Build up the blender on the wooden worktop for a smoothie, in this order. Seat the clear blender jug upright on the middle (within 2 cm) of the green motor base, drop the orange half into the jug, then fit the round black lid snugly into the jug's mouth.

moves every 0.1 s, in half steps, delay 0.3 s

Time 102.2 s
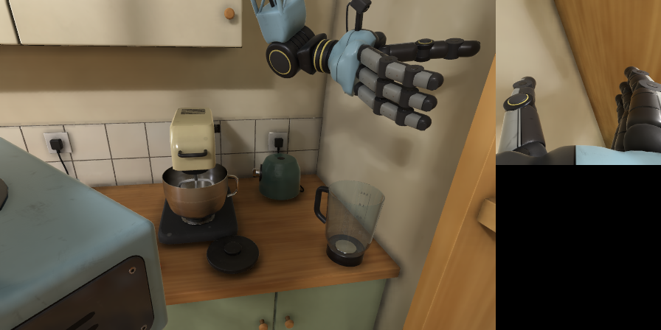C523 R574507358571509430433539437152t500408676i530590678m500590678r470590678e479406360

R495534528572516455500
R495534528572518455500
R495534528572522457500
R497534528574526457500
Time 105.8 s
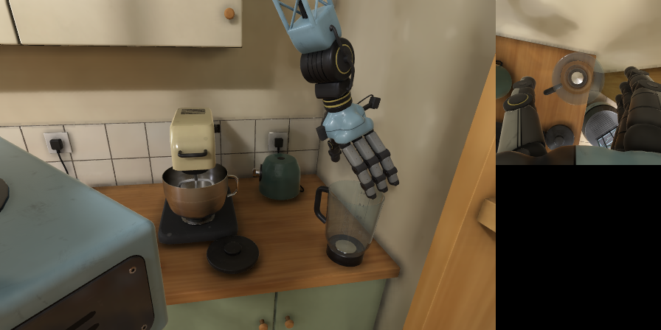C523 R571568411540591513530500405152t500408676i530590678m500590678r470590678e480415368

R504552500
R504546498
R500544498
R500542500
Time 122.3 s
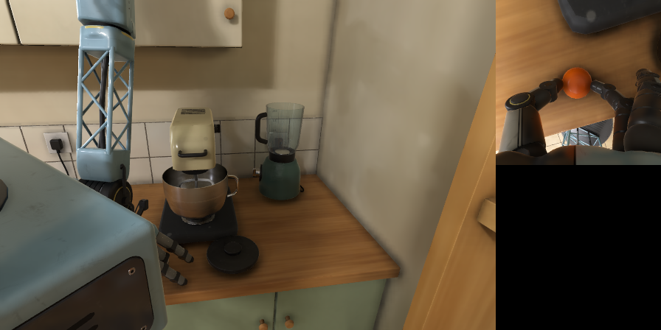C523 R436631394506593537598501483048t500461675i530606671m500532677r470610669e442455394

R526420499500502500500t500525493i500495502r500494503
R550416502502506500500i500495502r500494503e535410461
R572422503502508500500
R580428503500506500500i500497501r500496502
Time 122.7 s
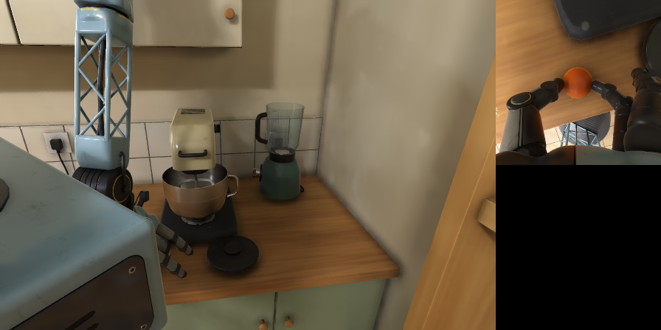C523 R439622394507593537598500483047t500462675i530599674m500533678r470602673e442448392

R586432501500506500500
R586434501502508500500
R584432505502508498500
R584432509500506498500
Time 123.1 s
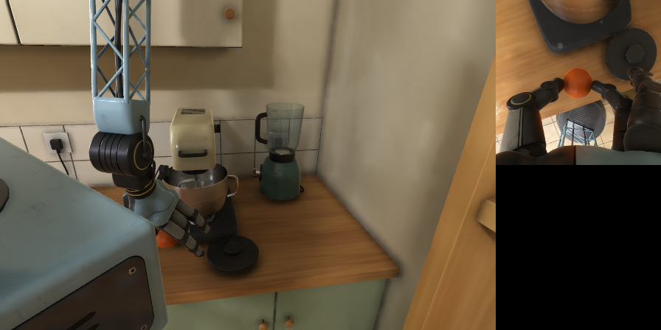C523 R454605395508592538598500478047t500462675i530595676m500533678r470597676e454429383

R584432511500506500500e546434436
R583434517502506500500e544438434
R583434523e540444431
R581436531502502500500
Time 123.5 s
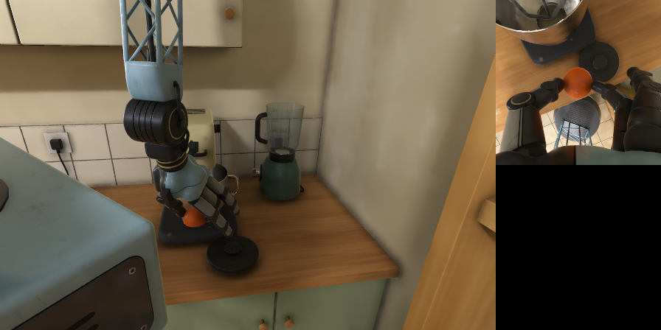C523 R473590396511592538596500473047t500462675i530594676m500533678r470596676e467414370

R579436539
R576438547
R570440557502498498500
R564444566502494498500
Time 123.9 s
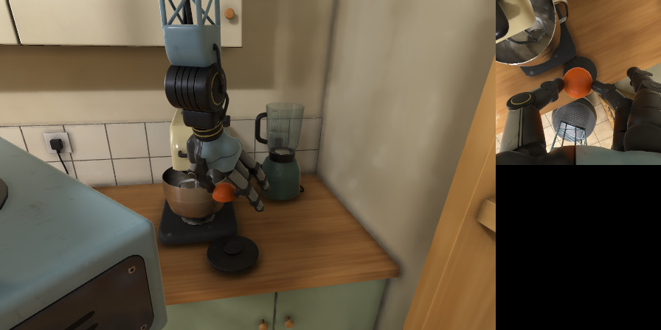C523 R491576402512591539595500470047t500462675i530594676m500533678r470596676e477401355

R561446572502492500500
R557448578502492500500
R551450582504492500500
R543452588504490500500
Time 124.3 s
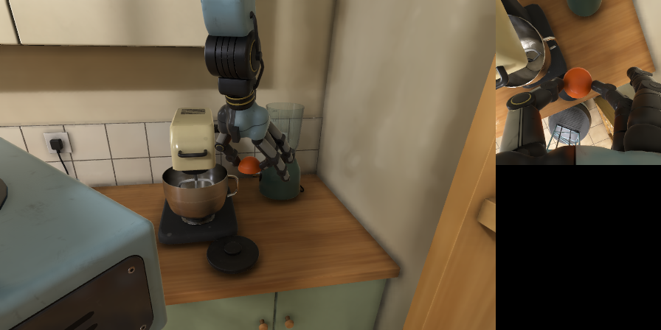C523 R506563415512591540596500473047t500462675i530594676m500533678r470596676e484395344

R541454590502488500500
R539456591502486500500
R535458593504486500500
R533458595504488500500e546532510
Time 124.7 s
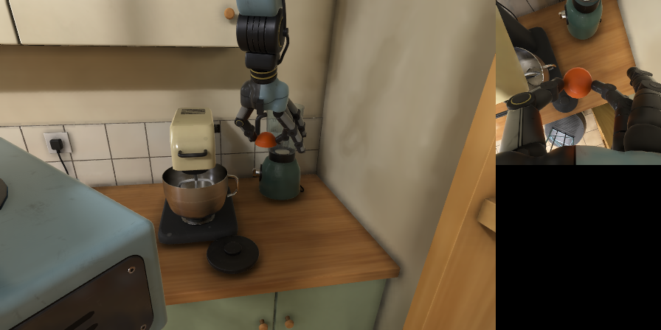C523 R516552433509590542598500480047t500462675i530594676m500533678r470596676e492395340

R531460597504488500500
R531464597502488500500
R530468599502488500500
R528474601504490500500
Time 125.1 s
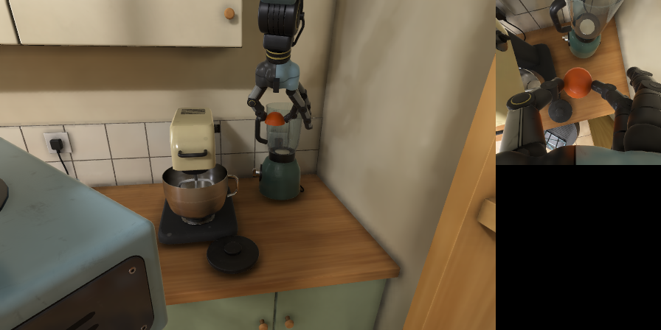C523 R524542454505590543599500490047t500462675i530594676m500533678r470596676e501401342

R526478603504494500500
R526486601502496500500
R522494599
R519506589
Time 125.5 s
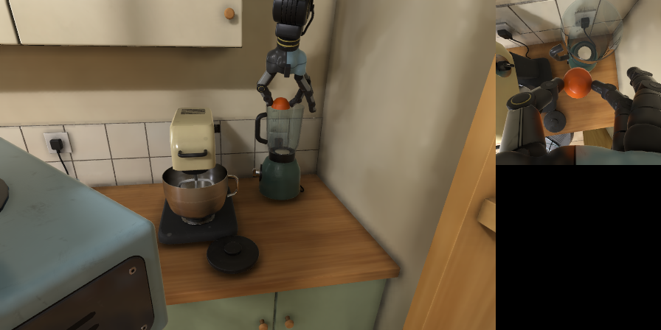C523 R530536476500590544600500498047t500462675i530594676m500533678r470596676e508411349

R515518573
R512534548e507556536
R507546530e509546526
R505544514e505532516
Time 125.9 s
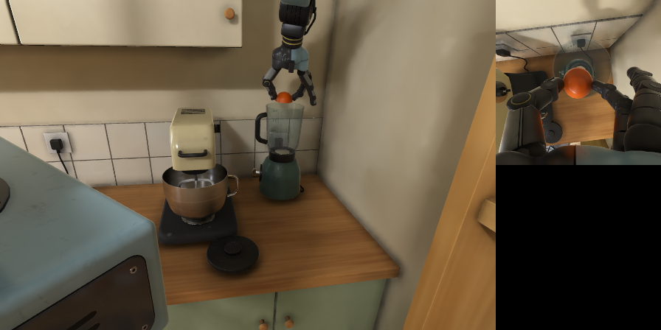C523 R535535497499590544600501500047t500462675i530594676m500533678r470596676e509426362

R502532504502500498500e502516508
R498514500
hold
hold
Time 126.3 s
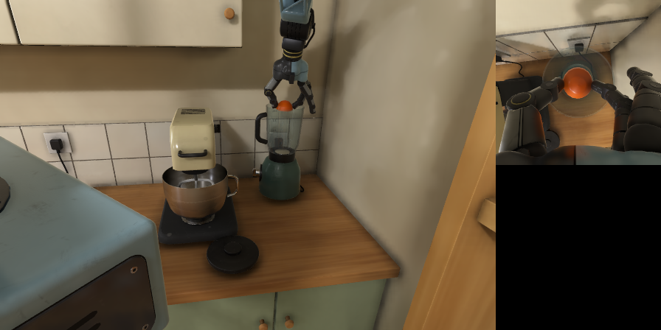C523 R536544503500590544600501500047t500462675i530594676m500533678r470596676e511437369

hold
R500500500t500513497m500480494
Rt500501500m500499500
Rt500499500m500501500
hold
Rt500499500m500499500
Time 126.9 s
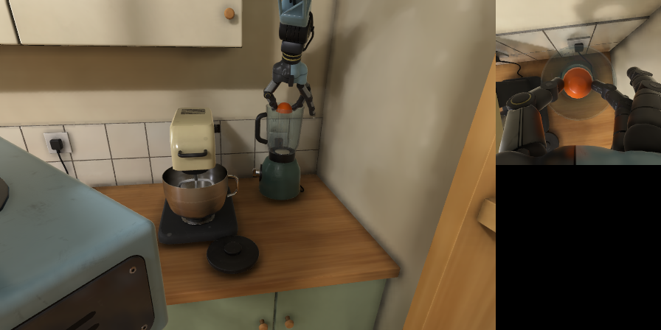C523 R536546503500589545600500500048t500462676i530594676m500534678r470596676e511438369

Ri500502499m500500499r500502499
Rt500495500i500514493m500505500r500514492
Rt500492500i500520489m500509500r500520488
Rt500492500m500509500r500522486
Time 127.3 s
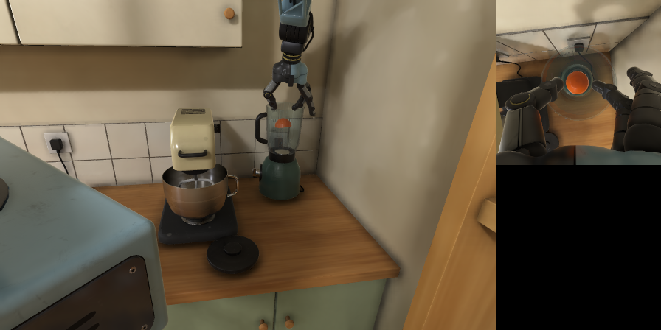C523 R536545503500589545600500500051t500461676i530594676m500535678r470596676e511438370

Rt500495500i500515490m500506500r500515489
Ri500512491r500509492
Ri500509493r500504496
Ri500505496r500503497
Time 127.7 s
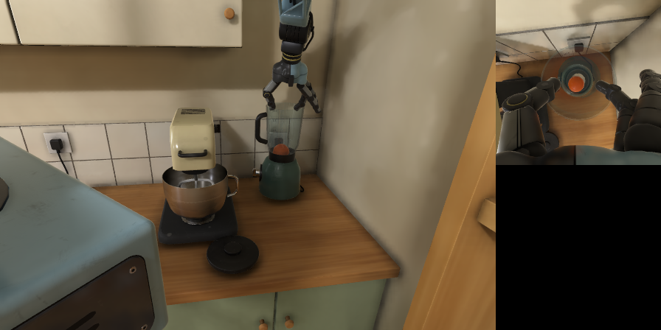C523 R536545503500589545600500500066t500454676i530613666m500544678r470618663e511438369

Rr500503497
Ri500501499r500506495
hold
Rr500508493
R500490500i500502498r500503497
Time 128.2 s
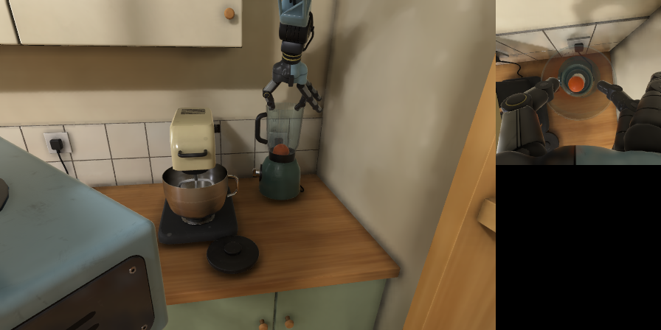C523 R536545503500589545600500500069t500453676i530624657m500545678r470618663e511438369

R500476500i500503497
R498456494t500502500i500502498m500497500
R495436482t500505500i500499500m500493500r500496503
R486440457t500502500i500502498m500498500r500501500
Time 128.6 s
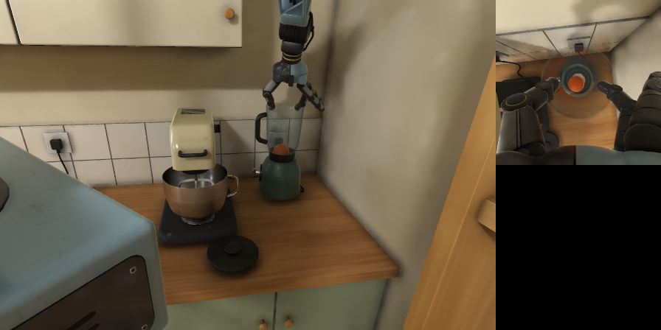C523 R536545503500589545600500500069t500453676i530622659m500545678r470625657e511437369

R473466427t500499500i500505496m500501500
R467494405500502500500t500498500i500503497m500503500
R472512399498504502500i500504496
R478528397498508502500e496446448
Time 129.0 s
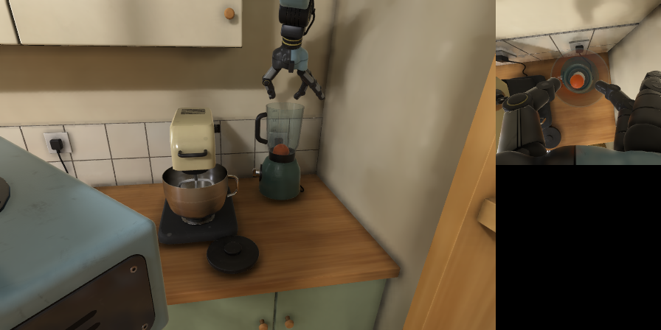C523 R534534499500589545600500500062t500455676i530619662m500541678r470622659e509428364

R486540399498510502500
R487548403498510502500
R485554407496512500500
R481560411496512500500
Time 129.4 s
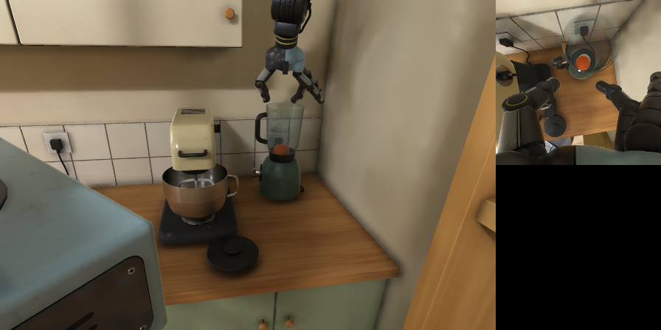C523 R528536477502589546600500496066t500454676i530624658m500544678r470624657e506412351

R477562415498510500500
R475564415498510500500
R471564419496510500500
R465566421496510500500
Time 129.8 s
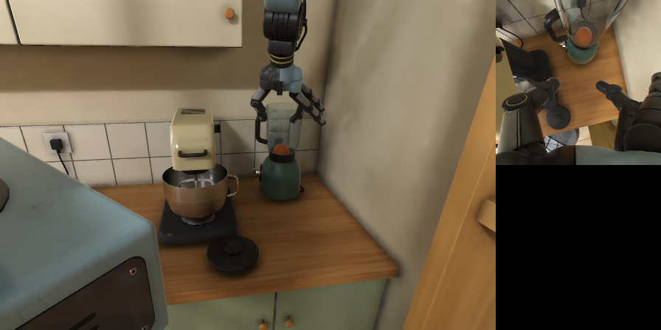C523 R525547457506589544599500487066t500454676i530624657m500544678r470624657e503405346

R463568423498510500500
R463568425498508500500
R461570425498508500500
R459570428498508500500
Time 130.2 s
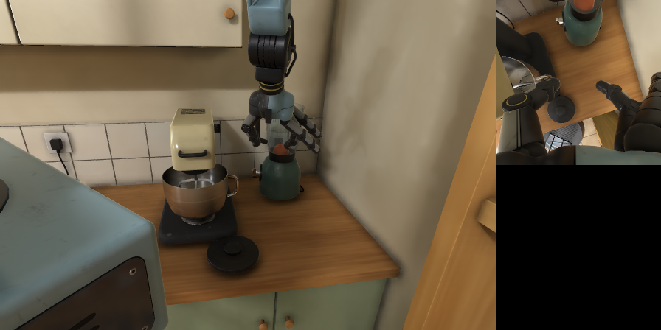C523 R519562439509590543598500480066t500454676i530624657m500544678r470624657e498404348

R456572430498506500500e474530547
R454574434498506500500e474538553
R452576438498506500500
R452578444498504500500
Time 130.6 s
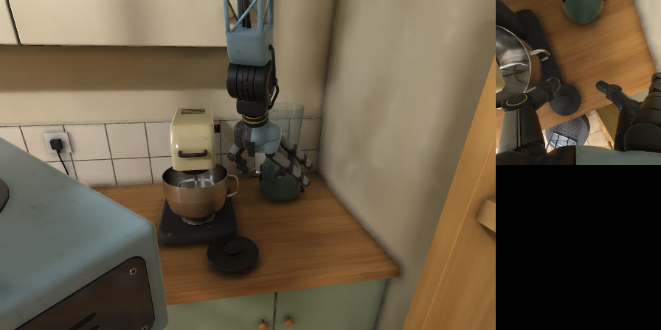C523 R511578422511590542596500474066t500454676i530624657m500544678r470624657e493407355

R448580452498502500500
R453576462498502500500
R465570475498502500500
R479556485e489556542
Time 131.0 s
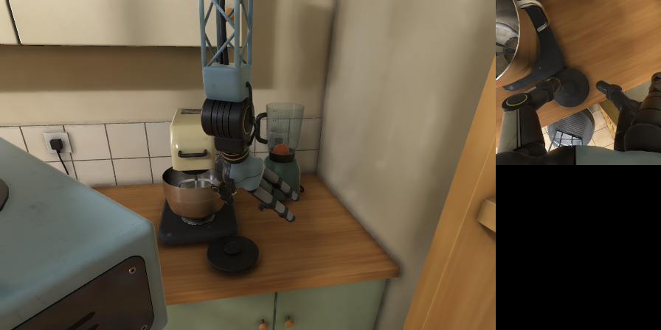C523 R500594409512591540595500470066t500454676i530624657m500544678r470624657e490418367

R490540494
R496524498
hold
hold
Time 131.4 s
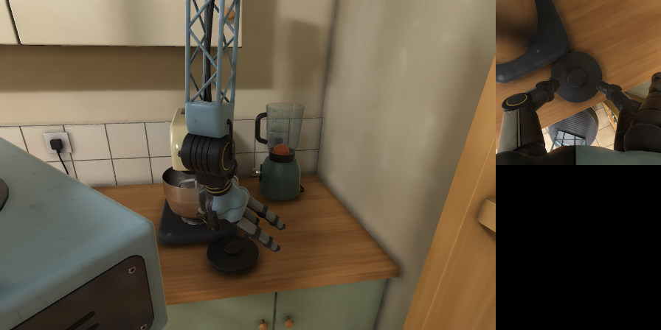C523 R493610403513591539595500469066t500454676i530624657m500544678r470624657e487432378

hold
hold
R502510504
R504522508
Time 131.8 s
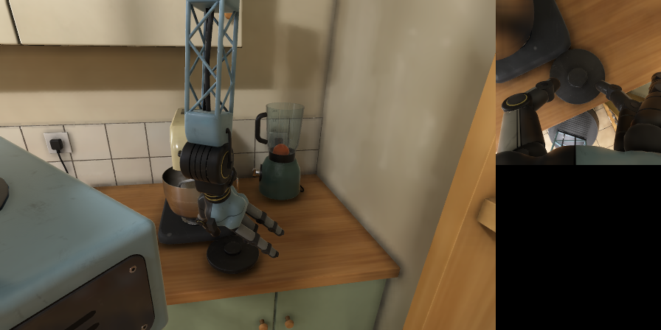C523 R492613403513591539595500469066t500454676i530624657m500544678r470624657e487435380

R506532510
R506536508
R504536506
R502532502
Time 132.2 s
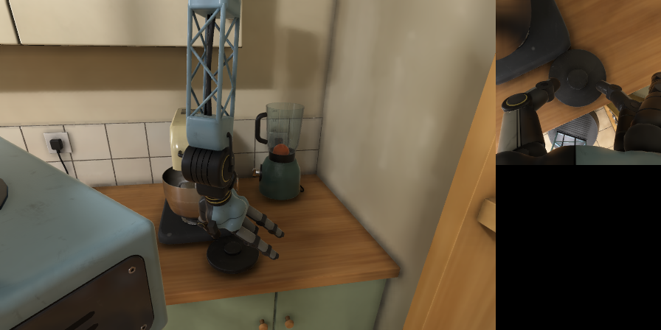C523 R493616404513591539595500469066t500454676i530624657m500544678r470624657e488437381

R500526500
R500520500
R500512500
Rt500504501m500497501
